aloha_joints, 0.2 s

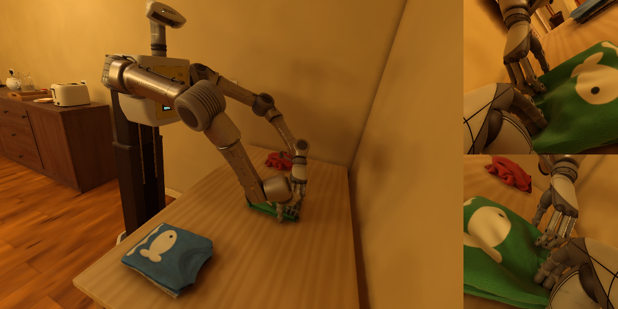R joints 85 29 -134 72 52 20 44, 709 -46 780, 4 12 -99, 31 94 13, 44, tips 14 20 134, 25 81 136, 6 81 136, -12 82 131. L joints 65 39 -97 56 -25 33 91, 709 105 781, 4 -12 -99, -30 95 -13, 45, tips 14 -20 134, 25 -81 135, 7 -82 135, -12 -82 131. Torso joints 742. Base. Camera 777 -768 1313, -37 84 -39, 90 43 8
[1.129, 0.674, -1.700, 0.980, -0.431, 0.569, 1.586, 0.43, 0.014, -0.020, 0.134, 0.025, -0.081, 0.135, 0.007, -0.082, 0.135, -0.012, -0.082, 0.131, 1.475, 0.510, -2.333, 1.252, 0.899, 0.356, 0.769, 0.43, 0.014, 0.020, 0.134, 0.025, 0.081, 0.136, 0.006, 0.081, 0.136, -0.012, 0.082, 0.131, 0.742, 0.000, 0.000, 0.000]

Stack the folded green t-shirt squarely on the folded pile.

[1.130, 0.672, -1.701, 0.977, -0.430, 0.570, 1.587, 0.42, 0.014, -0.022, 0.134, 0.025, -0.080, 0.135, 0.007, -0.081, 0.135, -0.012, -0.078, 0.131, 1.475, 0.505, -2.335, 1.246, 0.900, 0.356, 0.773, 0.41, 0.013, 0.020, 0.134, 0.025, 0.078, 0.135, 0.006, 0.080, 0.136, -0.012, 0.079, 0.131, 0.742, 0.000, 0.000, 0.000]
